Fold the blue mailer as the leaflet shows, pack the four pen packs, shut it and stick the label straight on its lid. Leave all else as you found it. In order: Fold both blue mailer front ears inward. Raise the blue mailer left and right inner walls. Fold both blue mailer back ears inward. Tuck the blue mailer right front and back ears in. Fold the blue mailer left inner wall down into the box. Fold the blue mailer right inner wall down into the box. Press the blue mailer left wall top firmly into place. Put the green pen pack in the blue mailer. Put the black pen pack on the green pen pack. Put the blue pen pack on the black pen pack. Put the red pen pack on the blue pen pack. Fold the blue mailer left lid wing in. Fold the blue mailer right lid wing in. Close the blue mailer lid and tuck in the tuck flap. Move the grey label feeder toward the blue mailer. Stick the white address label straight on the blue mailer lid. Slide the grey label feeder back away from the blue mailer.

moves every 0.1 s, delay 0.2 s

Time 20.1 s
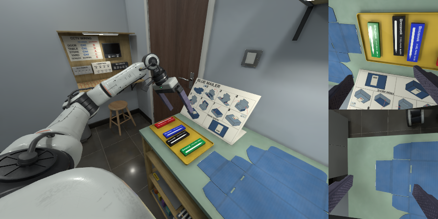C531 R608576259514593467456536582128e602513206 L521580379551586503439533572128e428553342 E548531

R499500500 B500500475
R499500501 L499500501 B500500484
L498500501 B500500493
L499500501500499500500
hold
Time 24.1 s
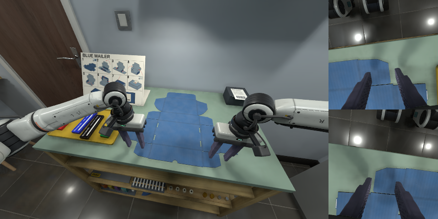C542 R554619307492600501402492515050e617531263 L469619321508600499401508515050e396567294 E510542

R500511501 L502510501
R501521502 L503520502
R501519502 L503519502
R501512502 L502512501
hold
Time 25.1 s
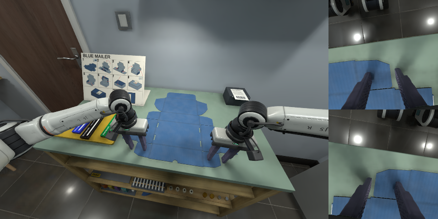C542 R554626308493600501401493515050e616535265 L470626322507600499401507515050e397569294 E510542

R493501501 L508501498
R488500502 L512500498
R490497502 L509497499500500498500
R495493501501500503500 L506493499500500497500
R494486501501500506500 L507486498499500494500
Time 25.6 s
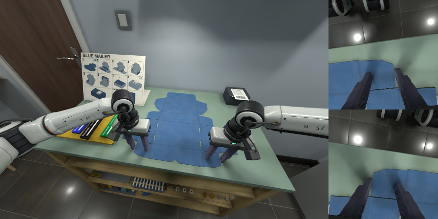C542 R552626308494600501401494516051e614535267 L473626321506600499401506515051e399570295 E510542

R491481501501500508500 L509481498499501492500
R487478501502500508500 L513478498499501491500
R486477502502499509500 L515478498499500491500
R493481500501499509500 L507481499499500491500
R505492499501500509500 L495491501499501491500
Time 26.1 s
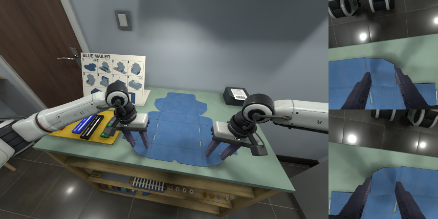C542 R550617309485599503402485516051e618533262 L475617321515599498402515515052e397567295 E510542

R515516498501500506500e514509482 L485516502499500494500
R515536497501500504500 L485536502499500496500
R504529499 L495529501
R494509501500500501500 L507509499500500499500
R492494502501500505500 L508495499500499494500
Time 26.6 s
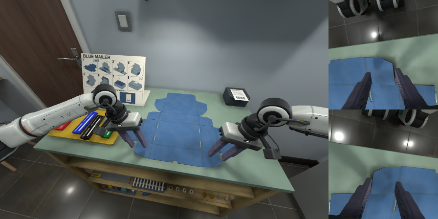C542 R554624308474597504405474515050e623539255 L471625321525597495405526515050e389569287 E510542

R494488501502500510500 L505488499499499489500
R492481501502500512500 L508480499498500489500
R486475502501500510500 L515475498498501491500
R478475504501500506500 L523475497499500494500
R471478505501500503500 L529478495500500496500
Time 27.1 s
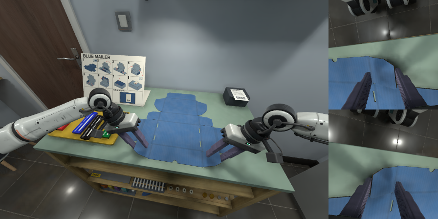C542 R548617309459591506410459514050e626539251 L476617321540591493410541514051e387568285 E510542

R468486505500500504500e489493517 L532486495500500496500
R468494505500500505500e489497517 L532494495499500496500
R469502505501500506500 L531502495499500494500
R471509504502500509500 L529509496499500491500
R477515503502500510500 L523515496498500489500
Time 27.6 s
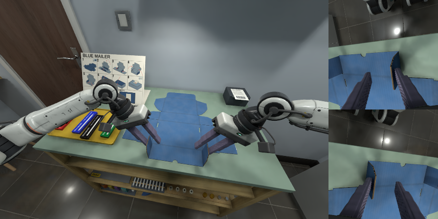C542 R533610311453588507413452514050e621538259 L492611318547588493413547514050e396571291 E510542

R483517503502500510500 L518517498498500490500
R488516502501500508500 L512517499499500493500
R493513501501500504500 L507514499500500496500
R496508501 L503508499
R500501500 L499501500
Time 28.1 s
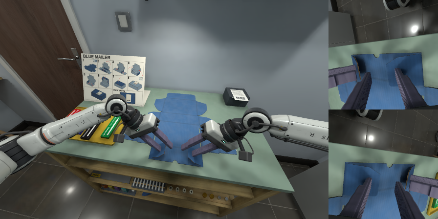C542 R523619313440579509422439512050e620547260 L502619316560580490421561512050e397579287 E510542

R506490499499500493500 L494490501501500507500
R513481498497500485500 L488481502502500516500
R520480497496500479500 L480479503503500522500
R526483496496500475500e482462517 L473482504504500524500
R527487496496500476500 L473486504504500523500
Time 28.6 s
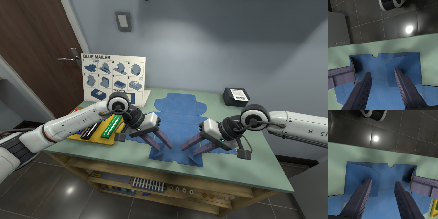C542 R526614312452587507414451513050e617538264 L499615317547588492413548514050e401572295 E510542

R523488496497500480500 L477489503503500520500
R516484497498500485500 L485485503502500516500e514477515
R514481499498500488520 L487481503501500512520e508469513
R529486504498500493500 L474485511501500507500e487468502
R546495508499500497500 L459495522e469480489
